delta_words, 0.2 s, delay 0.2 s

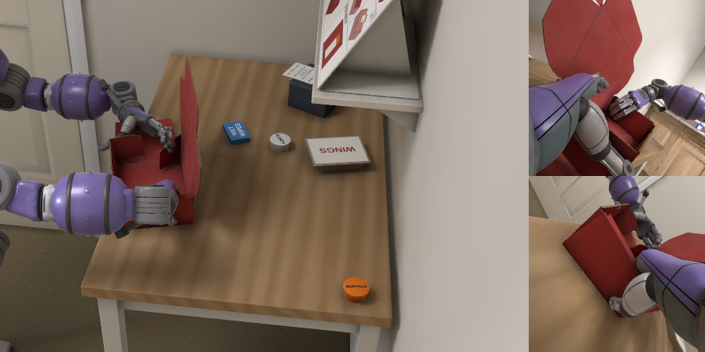R -146 1090 1200, 34 90 26, -32 -15 94, 9, tips 16 45 122, 22 69 125, 4 68 124, -12 67 121. L -254 1043 1380, -20 22 -95, -90 34 27, 96, tips 15 37 105, 21 -130 107, 4 -131 108, -13 -130 104. Base. Camera 1892, 3 63 78, 100 -4 0

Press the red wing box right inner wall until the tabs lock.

R up 4 away 4 tipnear 9 tipright 2 close 9t502523488i499482494m501493498r501494498 L down 2 near 1 tipleft 1t500498501i500500501m500500499r497501501 B500500500
